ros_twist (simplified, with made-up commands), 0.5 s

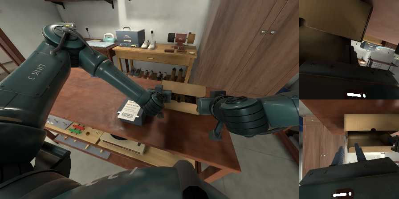R 460 -108 148, 84 2 -54, -14 97 -18, 34. L 547 93 101, 94 4 -33, -6 100 -6, 2. Base. Head 17 41. Camera 109 25 415, 72 22 -66, 29 -96 0

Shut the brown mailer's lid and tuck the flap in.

right_twist: {linear: {x: 0.031, y: 0.062, z: 0.097}, angular: {x: -0.86, y: 0.72, z: 0.88}}
right_gripper: {position: 0.081}
left_twist: {linear: {x: 0.000, y: 0.000, z: 0.000}, angular: {x: 0.00, y: 0.00, z: 0.00}}
left_gripper: {position: 0.000}
cmd_vel: {linear: {x: 0.000, y: 0.000}, angular: {z: 0.000}}
head: {pan: 0.00, tilt: 0.00}
